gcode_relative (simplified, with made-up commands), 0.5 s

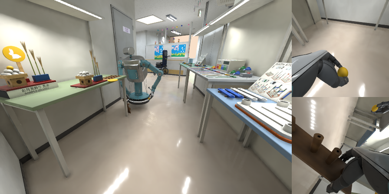R 407 -50 274, 91 -17 -37, 18 98 0, 88, tips 15 -5 124, 21 98 126, 4 99 125. L 243 345 328, 26 -51 -82, -70 -68 20, 19, tips 15 -24 124, 15 -70 125, 6 -45 63. Base. Camera 1841 1013 1036, -85 -39 -37, -41 91 -1

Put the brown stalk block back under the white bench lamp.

T1 G91 G1 X0.0 Y-0.2 Z0.6 A0.1 B-1.2 C0.2 S85.0
T1 M100 (thumb) 0.0 2.2 0.0
T1 M100 (middle) 0.0 -2.1 0.0
T2 G91 G1 X0.0 Y0.0 Z0.0 A0.0 B0.0 C0.0 S3.4
